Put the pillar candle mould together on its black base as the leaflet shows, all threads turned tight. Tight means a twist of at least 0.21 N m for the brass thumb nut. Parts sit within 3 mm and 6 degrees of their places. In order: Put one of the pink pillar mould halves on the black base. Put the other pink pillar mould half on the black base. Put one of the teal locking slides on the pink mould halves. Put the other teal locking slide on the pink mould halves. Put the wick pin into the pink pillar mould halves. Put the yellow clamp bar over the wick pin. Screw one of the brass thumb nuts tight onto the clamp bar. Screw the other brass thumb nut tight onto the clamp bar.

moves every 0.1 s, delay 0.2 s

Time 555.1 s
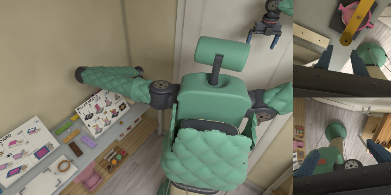C543 R643630477500600500598500479110e724578379 L471786572500600500596500471042e389678490

L474498458500467500500
L474498459500467500500
L474498459500467500500
L474499458499467500500
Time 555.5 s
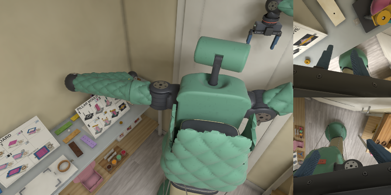C543 R643630477500600500598500479110e724577379 L459786554500600501598500522042e382676470

L474499457499466500500
Re498496504 L474500457500466500500e493495452
L474502459500467500500e495496453
L475508460500468500507e497496458
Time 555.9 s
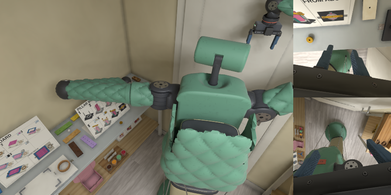C543 R644630477500600500598500479110e724577379 L447786536500600500575500566042e378672448

L477522463500471500500e498496473
L480534468500475500514e499499487
L482539472500477500500e499500496
L484539474500479500504e499501501
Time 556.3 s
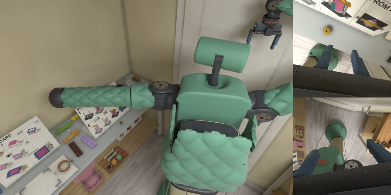C543 R644630476500600500598500479110e724577380 L437795520500600500540500592056e377671435

L487531478500483500500e500498504
L491520484500489500500e501496508
L496509491500494500500e500495507
hold
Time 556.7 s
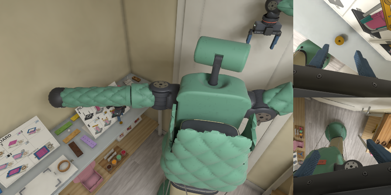C543 R643630477500600500598500479110e724577380 L431809512500600500515500599060e377670435

L501498499
hold
hold
hold
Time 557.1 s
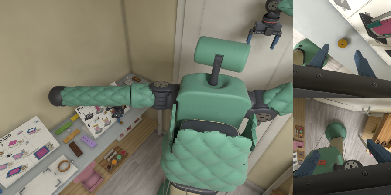C543 R644630477500600500598500479110e725577380 L431810511500600500513500599060e377669436

hold
L500499500
hold
hold
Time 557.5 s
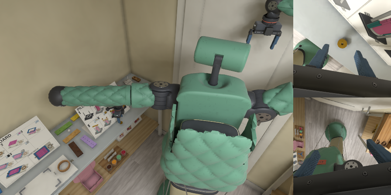C543 R643630477500600500598500479110e724577380 L431810511500600500514500599060e377669436

hold
L501506498500500500495
L501514498500500501488
L500519499
L501520499500500500496e501504526
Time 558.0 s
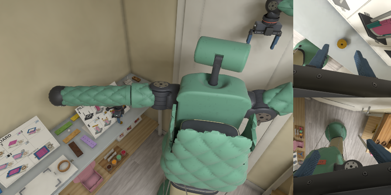C543 R644630477500600500598500479110e724577380 L431812511500600500513500599053e377670440

L500518499e501503523
L501513499e502503517
L501507498
hold
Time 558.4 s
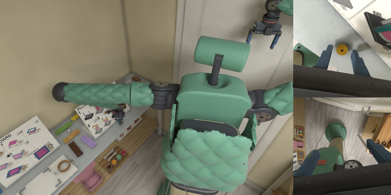C543 R643631477500600500598500479110e725577380 L431821511500600500513500599044e378672448

hold
L501498499500500500460
L501498500500500500460
L500498500500500500460
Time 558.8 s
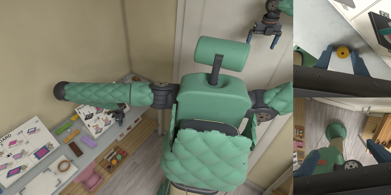C543 R644630477500600500598500479110e725577379 L431822511500600500513500599044e378672449

L500498499500500500463
hold
hold
L501497499
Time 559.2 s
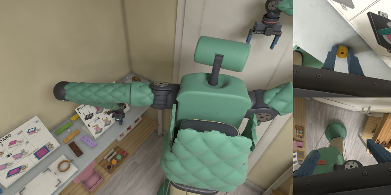C543 R643630477500600500598500479110e725577380 L431822511500600500514500599025e378672449

L501491499
L501484499
L501481499
L501483499
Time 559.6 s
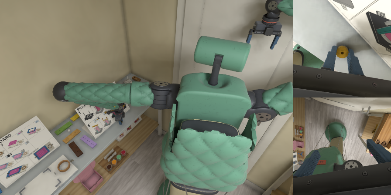C543 R643630477500600500598500479110e725577380 L431819511500600500513500599025e377670446

L500489499
L500495499
hold
hold
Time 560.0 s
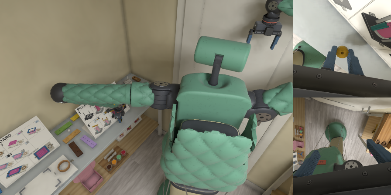C543 R644630477500600500598500479110e724577380 L431815511500600500514500599025e377669442

L505488504500496500500
L509476510501492500500
L512463515501488500500
L515456519500485500500e500502490
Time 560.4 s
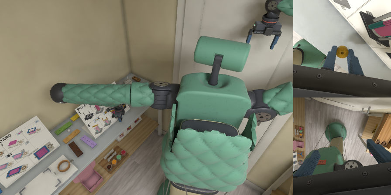C543 R643630477500600500598500479110e725577380 L432810513500600500508500600025e377668441

L519454525500482500500
L522457530500479500500
L525464534500476500500
L528470538500472500500
